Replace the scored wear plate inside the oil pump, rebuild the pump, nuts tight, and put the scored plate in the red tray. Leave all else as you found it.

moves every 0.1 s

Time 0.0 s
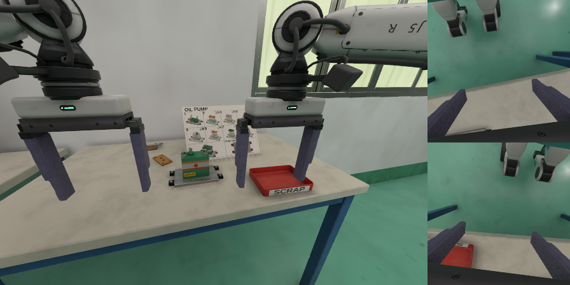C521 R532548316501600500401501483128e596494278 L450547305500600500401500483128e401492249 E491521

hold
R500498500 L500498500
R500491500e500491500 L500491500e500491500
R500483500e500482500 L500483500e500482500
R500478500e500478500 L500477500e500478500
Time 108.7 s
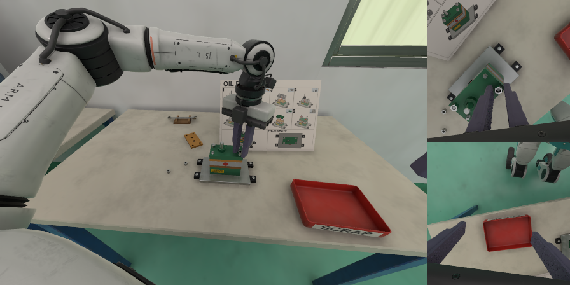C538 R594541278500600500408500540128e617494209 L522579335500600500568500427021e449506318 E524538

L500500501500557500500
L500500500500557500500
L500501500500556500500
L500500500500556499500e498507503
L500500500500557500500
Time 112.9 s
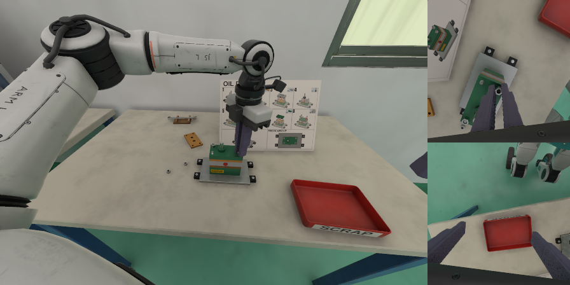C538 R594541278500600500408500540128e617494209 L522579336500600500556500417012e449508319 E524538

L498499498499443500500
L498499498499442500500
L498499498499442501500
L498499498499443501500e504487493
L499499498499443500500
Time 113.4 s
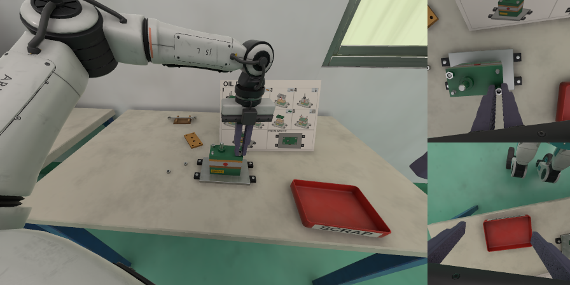C538 R594541278500600500408500540128e617494209 L522579336500600500599500512012e450502316 E524538

L499499498499443500500
L499499498499443500500
L499499498499443500500
L499500498499447500510e506486490
L499500498499467500509
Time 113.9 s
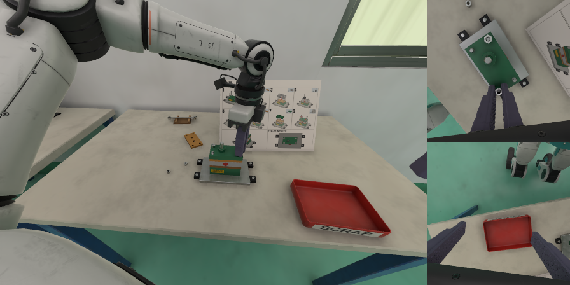C538 R594541278500600500408500540128e617494209 L522579336501600500543499590012e452495312 E524538

L499500498500488501500
hold
L500499500500504500500
L500500500499524500500
L500500500499545500500
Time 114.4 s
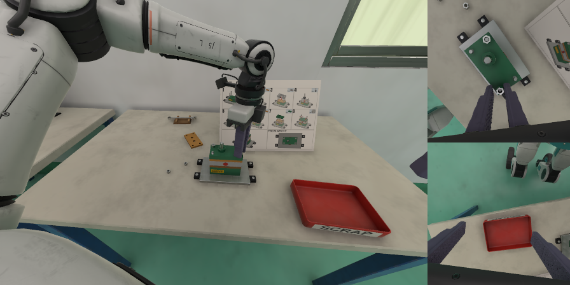C538 R594541278500600500408500540128e617494209 L522578335500600500561500579021e452496312 E524538

L500500501500555500500
L500500500500557500500
L500500500500557500500
L500500500500556500500
L500500500500556500500
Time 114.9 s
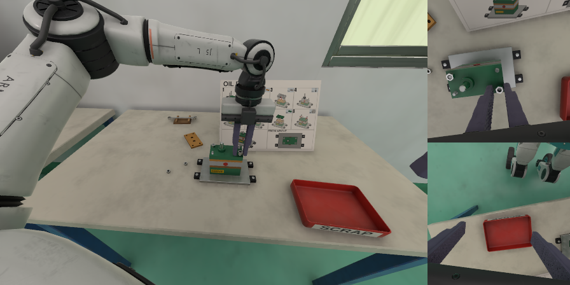C538 R594541278500600500408500540128e617494209 L522578335500600500599500483021e450503316 E524538

L500501500500557499500e497509505
L500501500500557499500
L500500500500556500500
L500500500500556500500
L501500500500557500500
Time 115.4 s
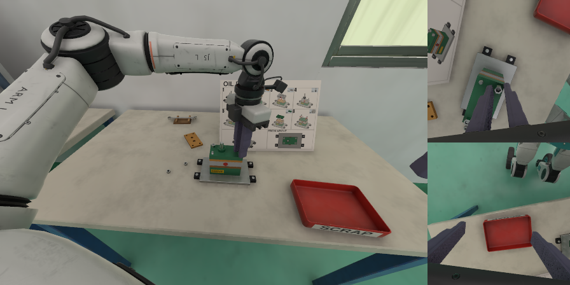C538 R594541278500600500408500540128e617494209 L522578335500600500531500405021e448509319 E524538

L500500500500557500500e500507503
L500500500500556500500
L500500500500556500500
L500500500500557500500
L500500500500557500500
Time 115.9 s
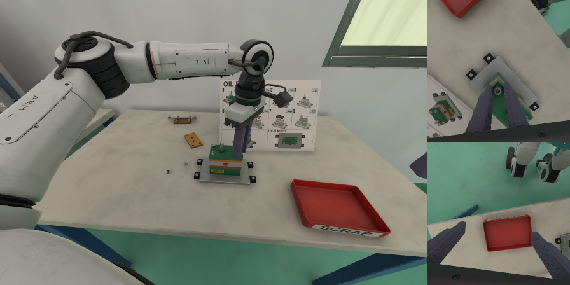C538 R594541278500600500408500540128e617494209 L522578335500600500429500429021e448513321 E524538

L500500500500556500500e499504501
L500500500500556500500
L500500500500557500500
L500500500500557500500
L500500500500556500500
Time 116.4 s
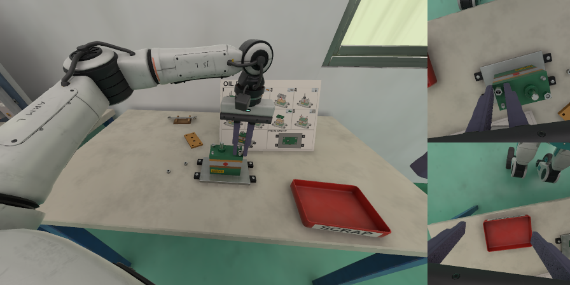C538 R594541278500600500408500540128e617494209 L522578335500600500405500530021e448517322 E524538

L500500500501556500500
L500501500501553500479e501502501
L500500500500533501500
hold
L500500500500501500500
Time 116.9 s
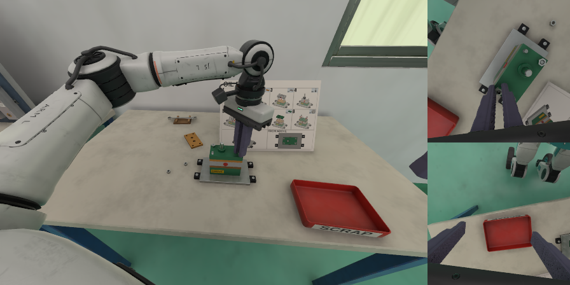C538 R594541278500600500408500540128e617494209 L522579335500600500439500579012e448519323 E524538

L500500500500496500500
L500500500500476500500
L500500500500455500500
L500500500500446500500
L500500500500444500500
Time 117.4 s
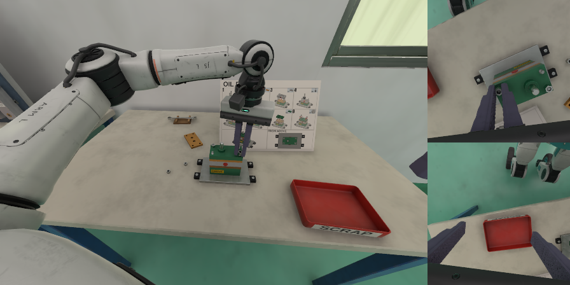C538 R594541278500600500408500540128e617494209 L522579335500600500403500524012e448518322 E524538

L499500501500444500500e499491497
L499500501500444500500
L499500501500444500500
L498500501500444500500
L498500500500444500500
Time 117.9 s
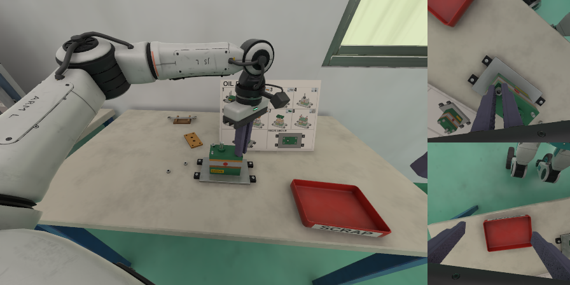C538 R594541278500600500408500540128e617493209 L522578335501600500433500426012e448514321 E524538

L498500500500444501500e500489496
L497500500500444501500
L497500500500444501500
L497500499499445501500
L497500499499445500500
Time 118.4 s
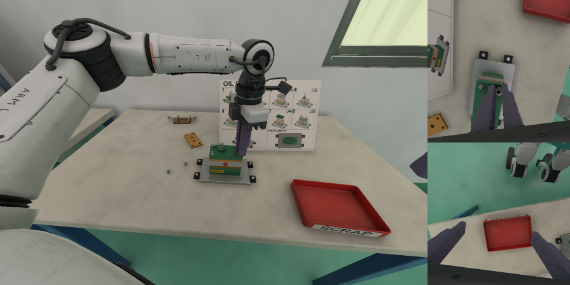C538 R594541278500600500408500540128e617493209 L523578336501600500533500406012e449509319 E524538

L497500498499444501500
L497500498499444501500e502488494
L497500497499444501500
L497500497499444501500
L498500497499445500500
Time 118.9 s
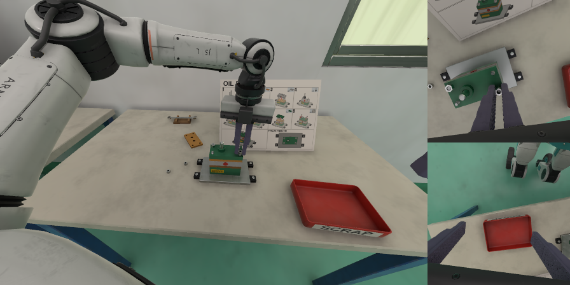C538 R594541278500600500408500540128e617493209 L522578336500600501599500485012e449503317 E524538

L498500497499445500500
L499500497499444500500e504487493
L499500497499444500500
L499499497499445500500
L500498497499445500500
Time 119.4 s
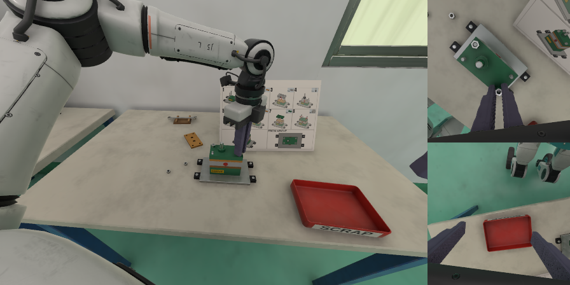C538 R594541278500600500408500540128e617493209 L522578336500600501569499573012e451497313 E524538

L500497497499444500500
L500496498499448499500
L500497498499469500500
L500499500500490500500
L501500501500498500500
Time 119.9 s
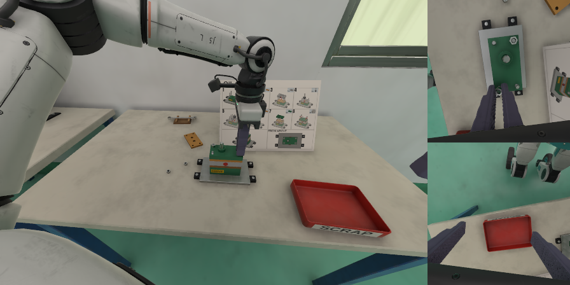C538 R594541278500600500408500540128e617494209 L522577335500600500504500600012e453493310 E524538

L500500500
L500499499500501500500
L498490500500507500500
L493480501500515500500e492493496
L480479501500527500500
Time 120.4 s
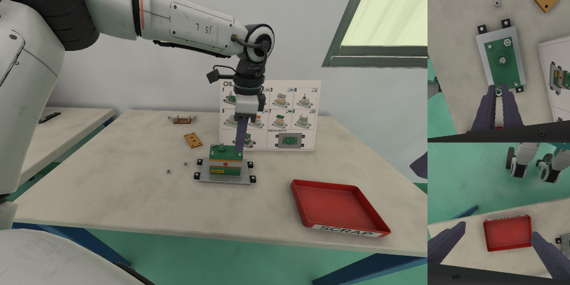C538 R594541278500600500408500540128e617494209 L520571335500600500521500598012e451492309 E524538

L466485502500538500500
L457493503500545500500
L453501503500548501500
L454508502500549501500
L456514502500548501500
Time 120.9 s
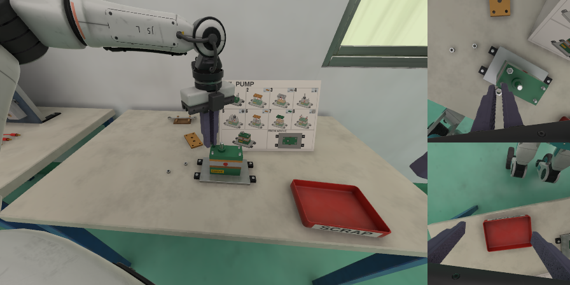C538 R594541278500600500408500540128e617494209 L498570337501600500584499554012e427497311 E524538

L457521502500548501500e460521499
L460525502500549501500e464523498
L465530502500549501500e468526499
L470535502500548500500e472525498
L477540502500548500500e480523499
